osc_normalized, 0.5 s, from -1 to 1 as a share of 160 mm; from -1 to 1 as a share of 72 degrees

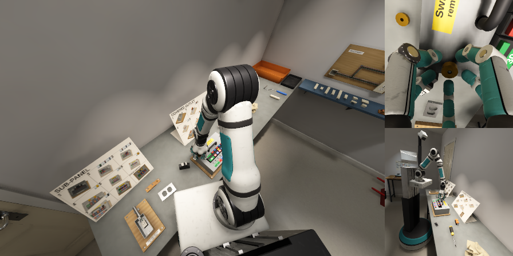R 419 23 116, 0 0 -100, -99 15 0, 43, tips 0 -30 146, 28 -9 147, 17 23 146, -18 24 146, -28 -9 146. Base. Camera 17 169 921, 62 -15 -77, -23 -97 0

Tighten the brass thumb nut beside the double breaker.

[0.000, -0.004, 0.000, -0.002, -0.003, -0.033, 0.64, 0.000, 0.054, 0.001, -0.053, 0.020, 0.000, -0.032, -0.045, 0.000, 0.032, -0.041, 0.002, 0.046, 0.020, -0.001, 0.000, 0.000, 0.000]
